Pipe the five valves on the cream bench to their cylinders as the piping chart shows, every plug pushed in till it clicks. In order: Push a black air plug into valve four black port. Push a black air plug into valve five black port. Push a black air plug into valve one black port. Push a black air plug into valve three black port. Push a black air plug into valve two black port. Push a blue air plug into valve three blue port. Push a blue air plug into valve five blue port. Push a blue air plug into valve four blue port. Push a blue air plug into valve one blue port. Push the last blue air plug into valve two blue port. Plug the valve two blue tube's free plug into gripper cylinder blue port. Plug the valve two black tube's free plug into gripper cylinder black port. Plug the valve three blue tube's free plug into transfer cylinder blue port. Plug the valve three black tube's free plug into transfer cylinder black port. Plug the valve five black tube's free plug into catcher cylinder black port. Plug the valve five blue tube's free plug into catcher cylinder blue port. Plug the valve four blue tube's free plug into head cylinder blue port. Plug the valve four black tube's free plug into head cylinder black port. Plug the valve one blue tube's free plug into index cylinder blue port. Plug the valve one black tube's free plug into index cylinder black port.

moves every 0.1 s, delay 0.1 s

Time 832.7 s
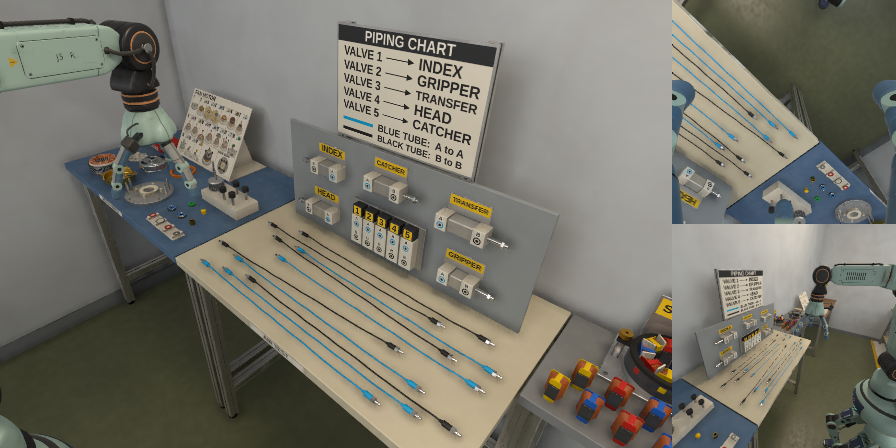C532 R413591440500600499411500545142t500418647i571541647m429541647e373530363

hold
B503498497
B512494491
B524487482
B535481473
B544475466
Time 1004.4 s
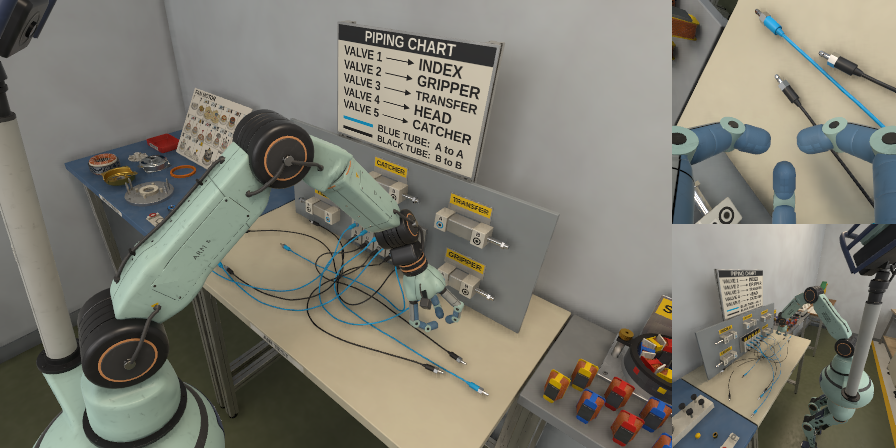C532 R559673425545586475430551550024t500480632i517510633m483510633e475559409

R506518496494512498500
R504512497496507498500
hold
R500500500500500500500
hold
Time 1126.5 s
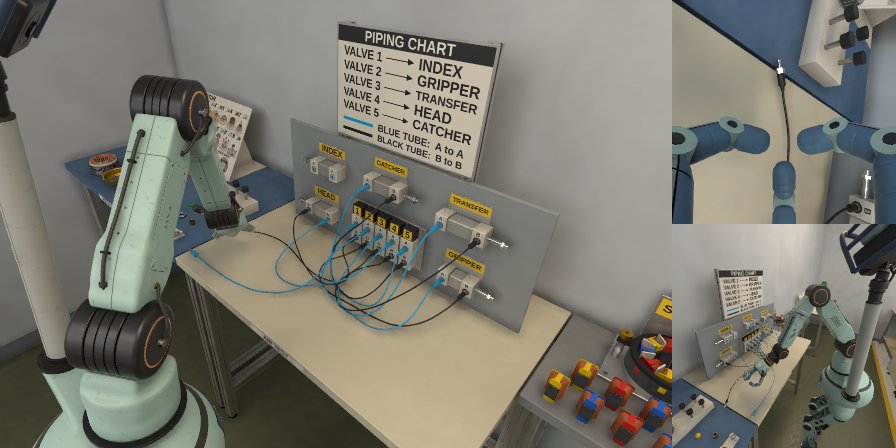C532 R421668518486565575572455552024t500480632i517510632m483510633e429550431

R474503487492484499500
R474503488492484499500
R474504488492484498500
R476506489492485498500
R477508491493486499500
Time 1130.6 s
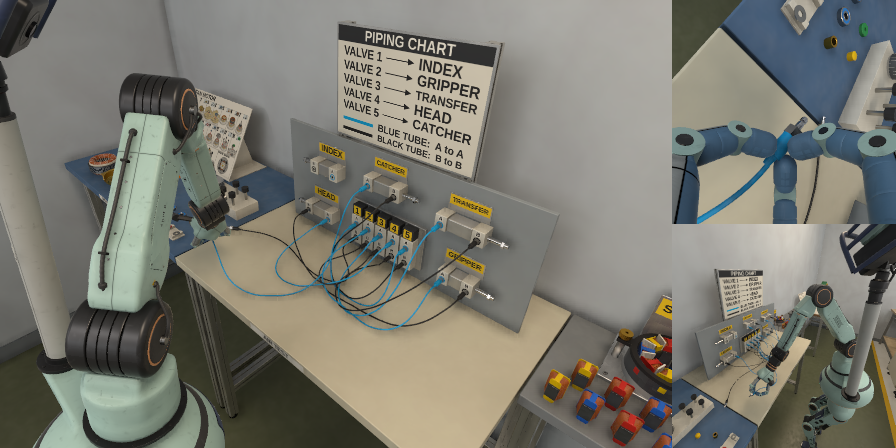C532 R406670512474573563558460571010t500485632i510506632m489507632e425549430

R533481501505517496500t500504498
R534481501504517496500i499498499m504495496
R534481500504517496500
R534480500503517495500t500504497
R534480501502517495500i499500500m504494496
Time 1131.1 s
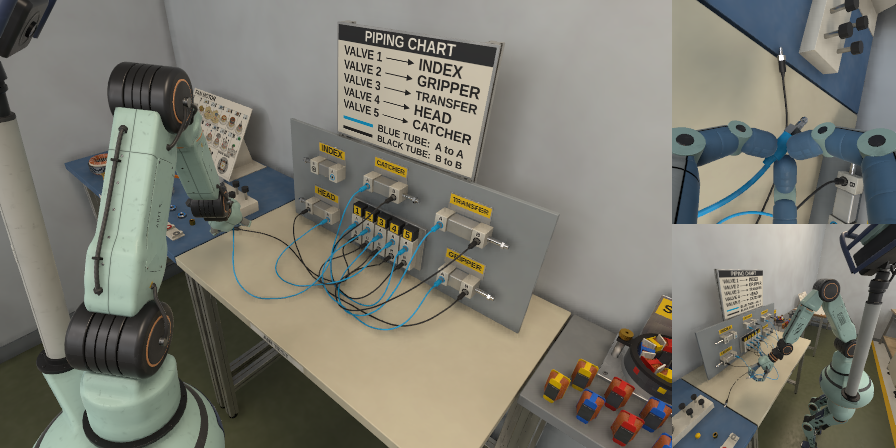C532 R425660513499568574573450546010t500485632i510505631m489507632e426543421

R534480502502517496500
R534481501502517497500
R534480501501517498500
R534480501500517499500
R534480502500518500500
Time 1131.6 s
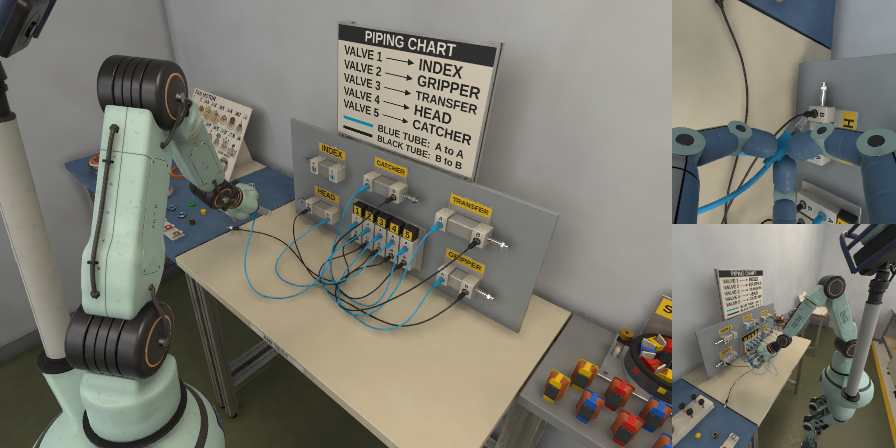C532 R445649513526565572581445521010t500485632i509505631m489507632e427539415

R534481502500517501500i501500501m504494496
R535480501500517502500
R534481501500517504500
R535481503501517506500t500503498i501501501m503496497
R536484505501516507500
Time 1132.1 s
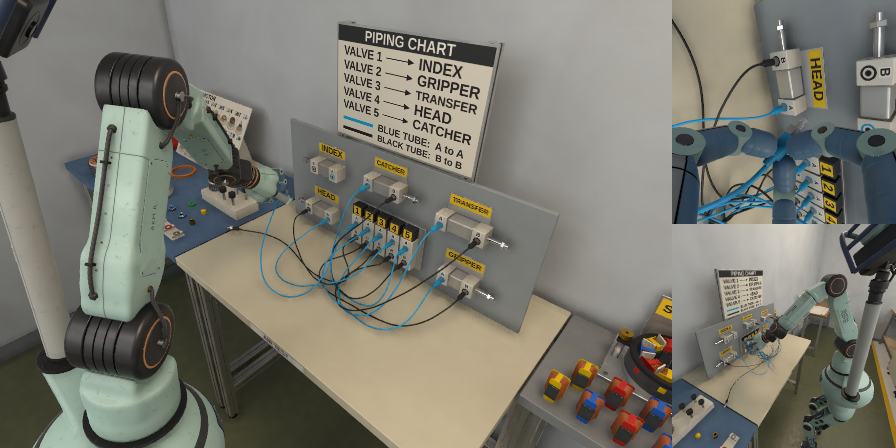C532 R464638514545566560585448495010t500485632i510505632m489507632e428538412

R537487507501515508500
R536492512501514509500
R533497516502512510500
R526503517502508508500
R519506515501504504500
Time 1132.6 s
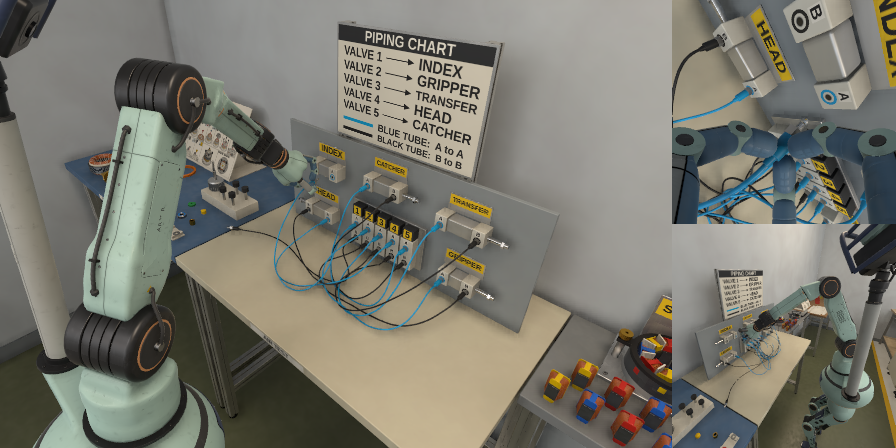C532 R483633519548573549588462471011t500485632i511506632m489507632e434541417

R510504509
hold
hold
hold
hold
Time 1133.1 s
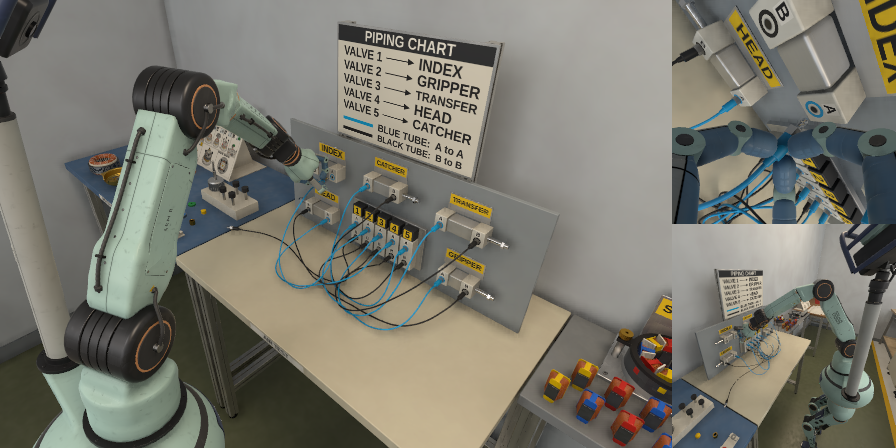C532 R488634523547574548588465467011t500485632i511506632m489507632e436545421

R503502504499503501500i500499500m503495497
R505502506499505502500t500504498m504495497
R505502506499504502500t500504497m504495496
R504501505
R504500504
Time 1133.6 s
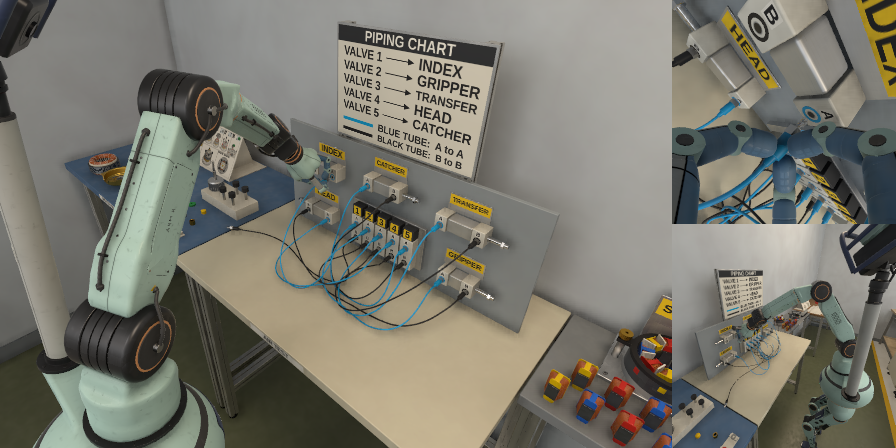C532 R490635525548576545587467463011t500485632i511506632m489507633e437547423

R505500504501500499500
R505500504504500496500
R504500504507500493500
R504499504508499491500t500505497i499500500
R504499505508499492500i496498497m505495496
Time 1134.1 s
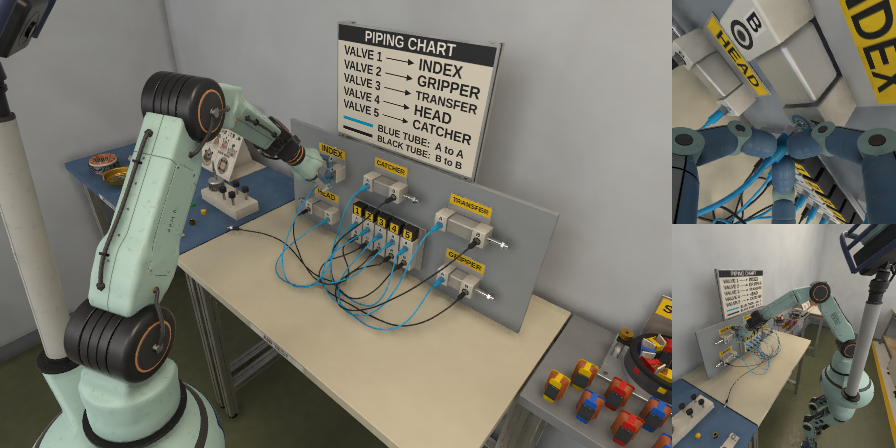C532 R492635527552571548585464461011t500485632i511505632m489506632e437547424

R503500504506499495500i495498496m506495496
Rt500506497
hold
Rt500505497i499500500
Rt500504498m505496497
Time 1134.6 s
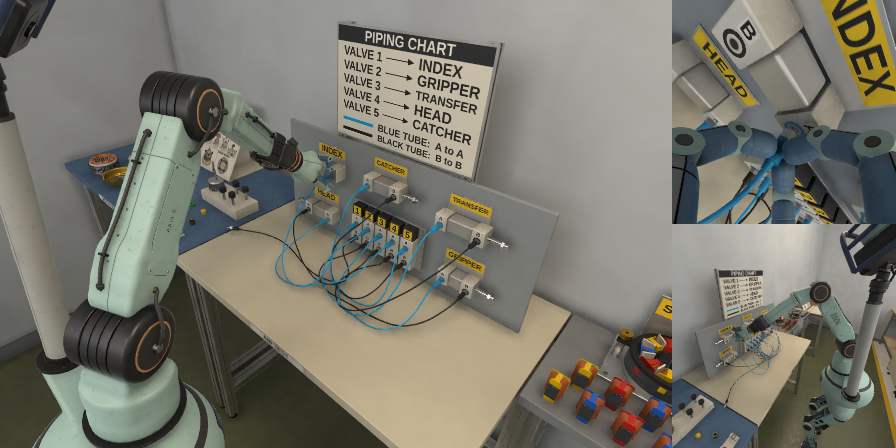C532 R493635528556562555583461459008t500485631i506504628m488506632e437547424

R501500501t500501499i500500501m502499499
R501500500t500499500i501501500m499500500
R500501499502500497500t500497500i503502500m497502500
R499502498505500494500t500497500i503502500
R497502497508499492500i503501500
R496502495509499491500i504502501m498501500
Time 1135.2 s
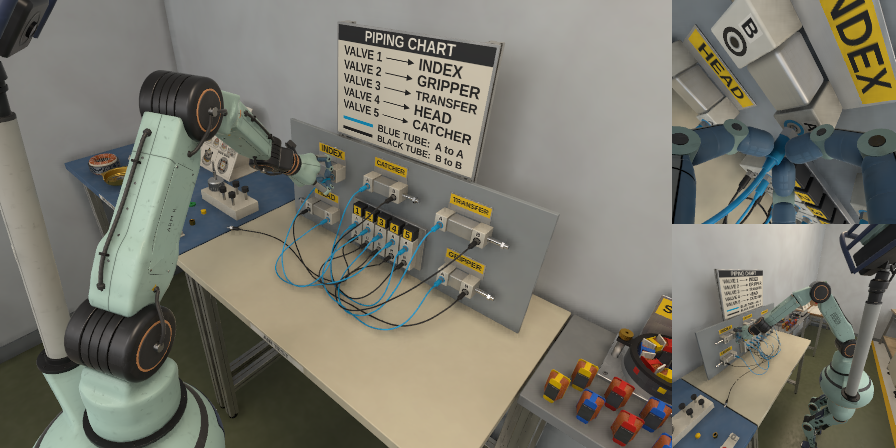C532 R492635528559556557580458458014t500482631i509505629m486508632e437547424

R495502495510499490500i505503502
R494503496510499490500t500500501i505503503
R494503496510499490500
R494502496509499491500t500505501i498499502m504498500
R497501498506499494500
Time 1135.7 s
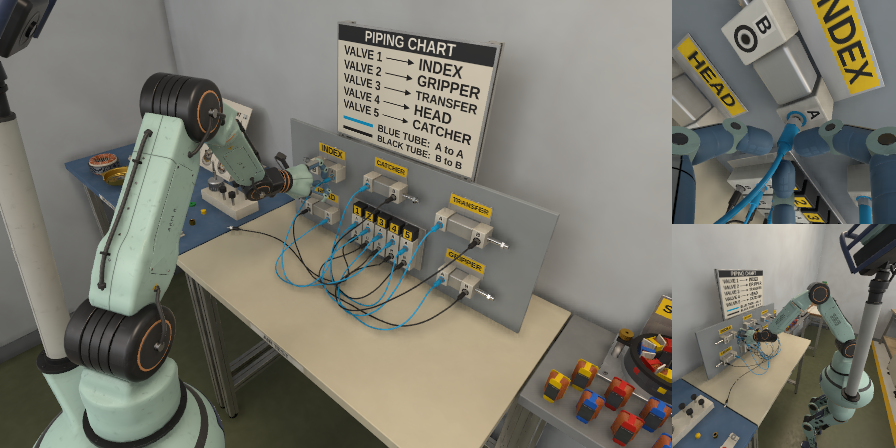C532 R490636525566534567574453451019t500482632i515508632m485509632e436548426

Rt500505500
R502500501t500504500i496498500m504498500
Rt500504500i496497500m504498500
R502500501t500504500i496497500m504498500
R502500502t500504500i496497500m504498500
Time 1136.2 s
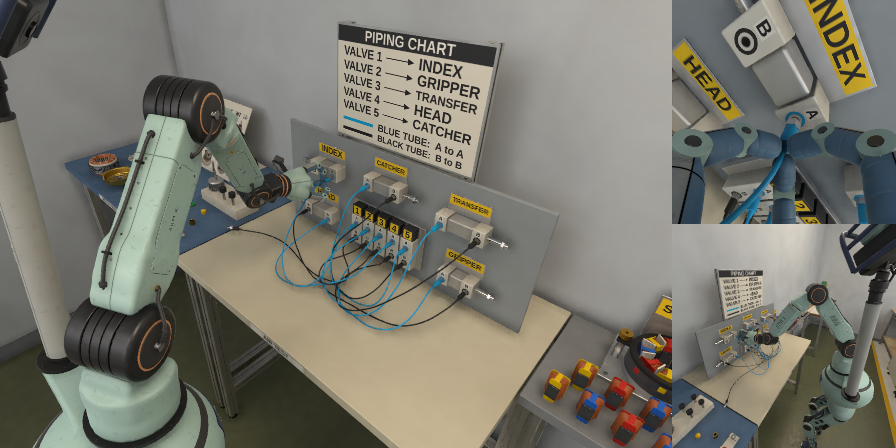C532 R490636525567529569572452450006t500490633i509505632m490505632e436550428

R505500505t500499500i496498500m500500501
R507501508t500506496i492496494m508495494
R510501509t500513491i485492488m517491486
R511501511t500512493i488494491m515492489
R511501511t500509495i492495495m512494493
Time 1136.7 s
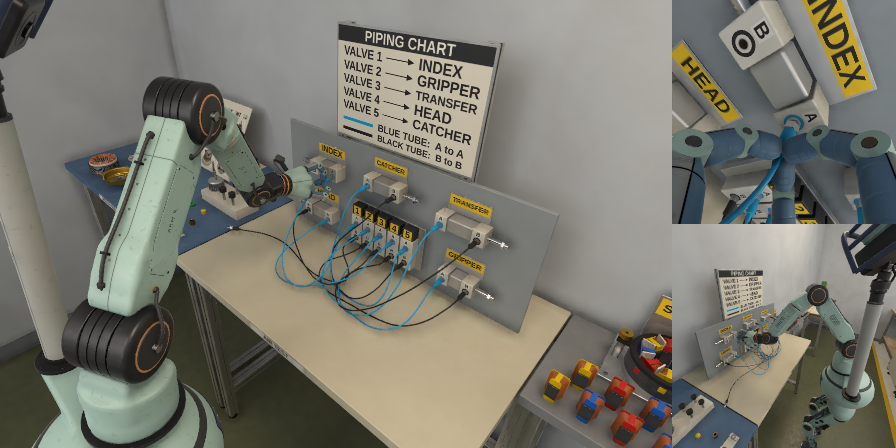C532 R490635526567529569572452450003t500491632i506504631m490505632e436551429

Rt500507496i493495495m510494494
R505503504i492495495m511494494
R502503501t500508496m512493493
R501503500i491494493m512493492
Rt500509494i490494492m513493491
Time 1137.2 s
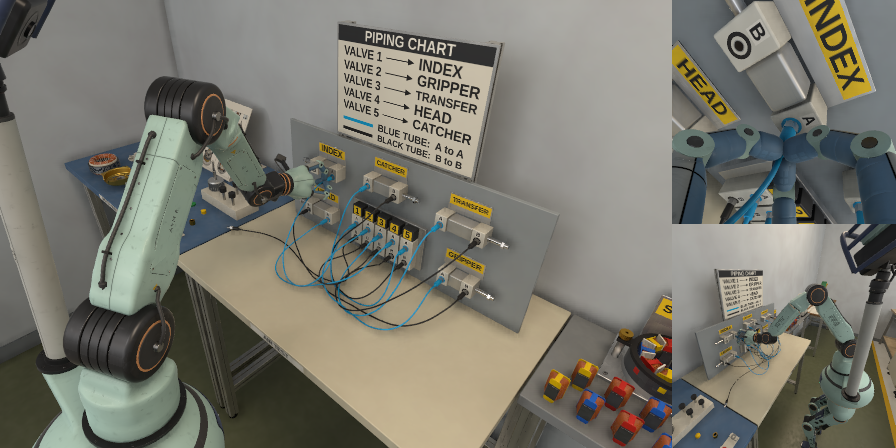C532 R491635527567529569572452450002t500491632i506504631m491505632e437551429

hold
Rt500510493i489493491m514492489
hold
R500501500t500505495i494496494m509495492
R498501498t500496499i503501499m500500498
R497501497t500490501i510505501m493504500
R495499496500500501500t500489502i511506503m491505501
R494490495500499502500t500492501i509505502
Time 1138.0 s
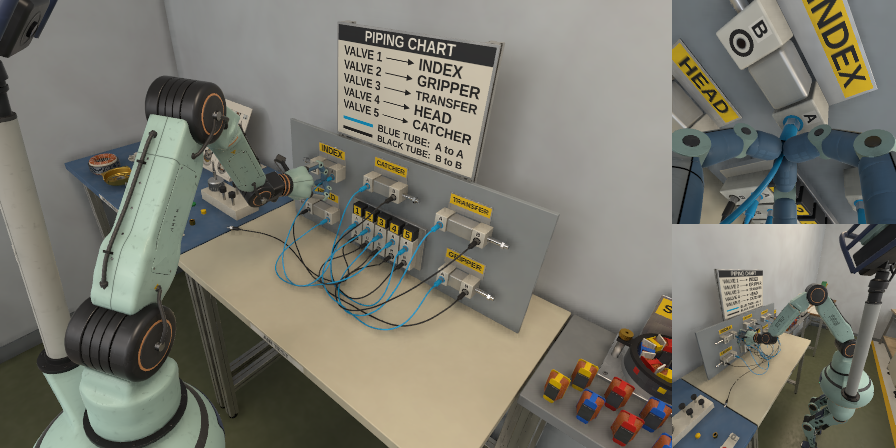C532 R491636526567529568572452450007t500487632i509505630m490506631e436550428

R492484495500498505500t500497500
R485487494499496510500i501501500m499500500
R477493494498494515500
R473501497497493517500
R473508501496493518500
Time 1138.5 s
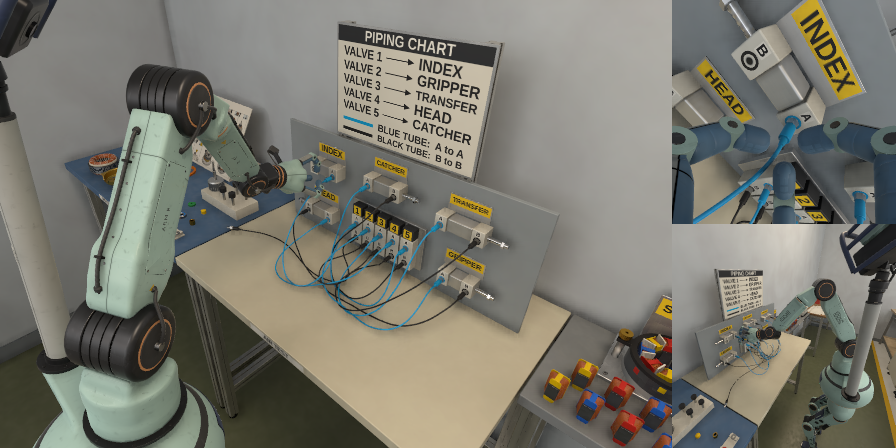C532 R483630523558539572581462455025t500480633i517510632m483510633e434543419

R475513504495493518500
R476515505494493518500
R476516505494494518500
R476517505493495518500
R477517507492495517500
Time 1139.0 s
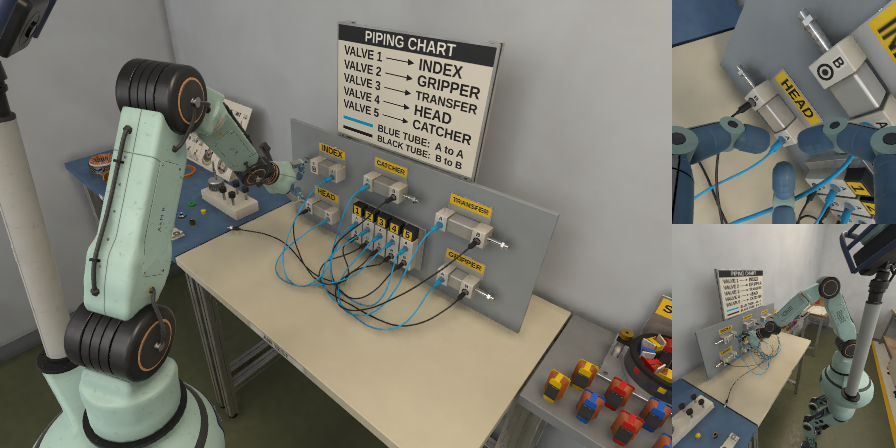C532 R468638525533561572594488467024t500480633i517510632m483510633e433541416

R477517508492494517500
R477518509492495517500
R477517510492495517500
R477517512491495516500
R477517513490495516500
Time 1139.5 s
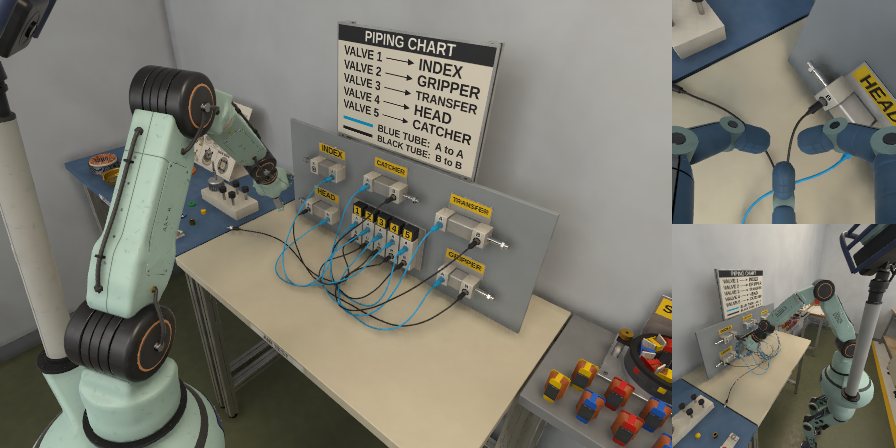C532 R455648528505577564596514475024t500480633i517510632m483510633e435545422

R477518514490495516500
R477518515490494516500
R477518516490494515500
R477519518489494515500
R476521519489494515500
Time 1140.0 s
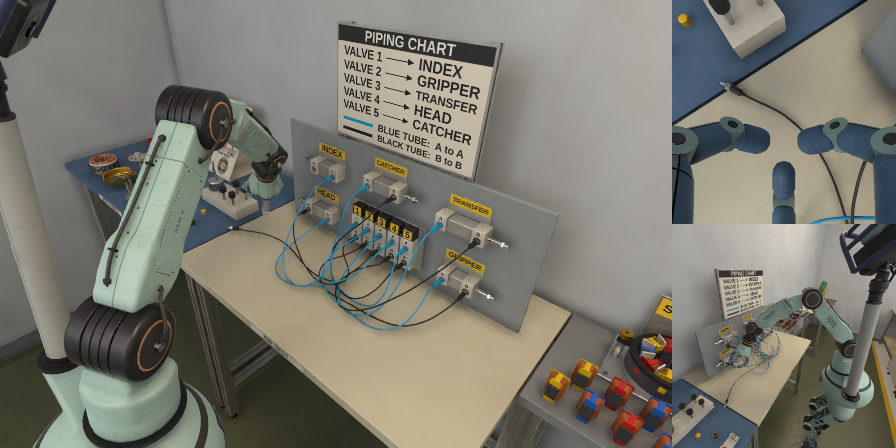C532 R441658535476585547591536479024t500480633i517510632m483510633e438557435

R476522519489493514500
R476524519489492513500
R477527518489492512500
R478531515490493510500
R482531510492494508500
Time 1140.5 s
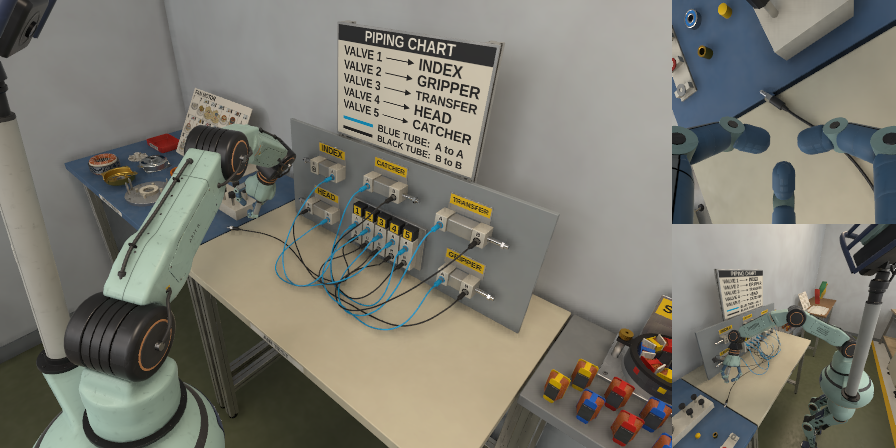C532 R428671545451584522582553481024t500480633i517510632m483510633e439583453

R489520505
R497506502499499502500
hold
hold
R493509500501501499500
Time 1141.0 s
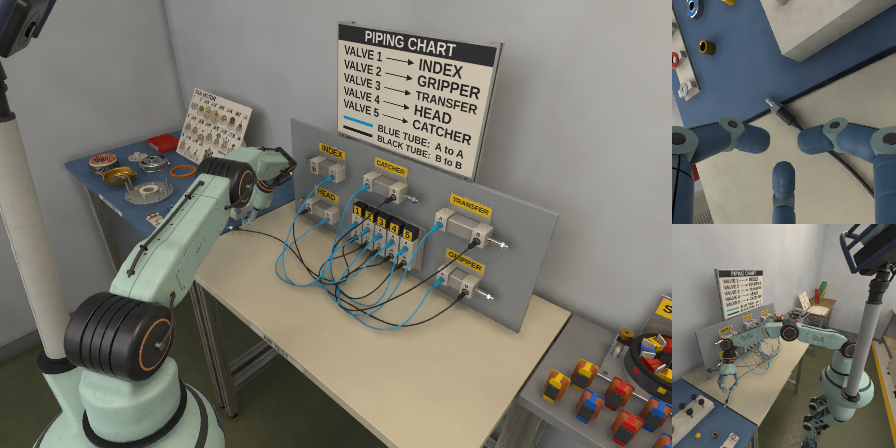C532 R422679547444582513579558481024t500480633i517510632m483510633e439600459

R485519499501502499500
R483521501
R485518503
R489516503
R492514502
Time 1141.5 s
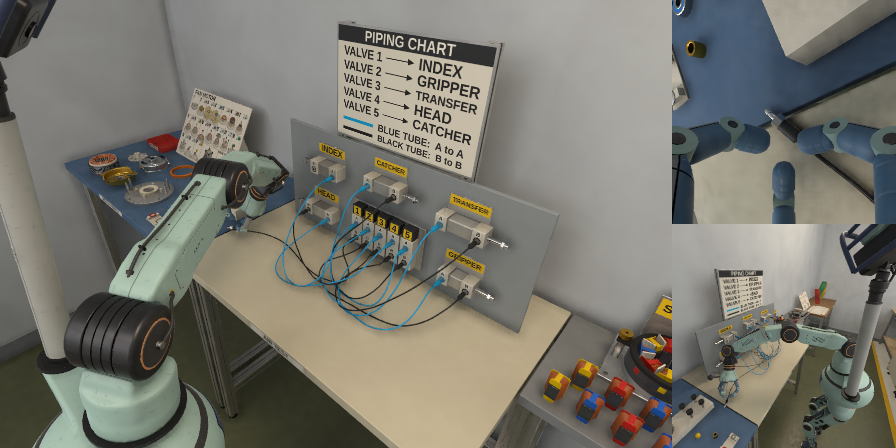C532 R416687547445582514579557480024t500480633i517510632m483510633e436601460

R496510501
R499508500t500506500i496497500m505497500
R500506500
R499505500i496498500
Rt500504500i496498500m505499500
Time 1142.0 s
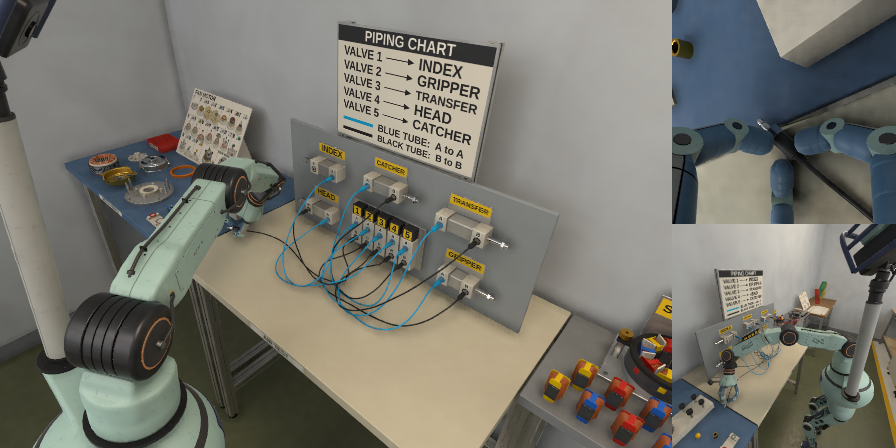C532 R414692548445582514580557480017t500484633i515508632m485507633e435604461

R499504500t500499500i496499500m505500500
Ri500501500m505499500
Rt500500499i498500499m502501499
Rt500503498i496499497m504500497
Rt500505498i494499497m505500497
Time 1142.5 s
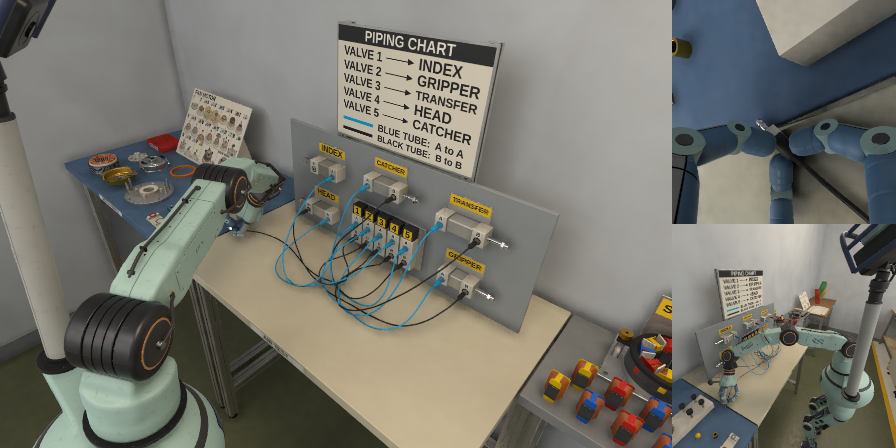C532 R414692548445582514580557480012t500485632i513506632m489504633e435605461

Rm505500497
Rt500503499
R499502500i494498497m506499496
R501494500t500501500
R503484499501502501500
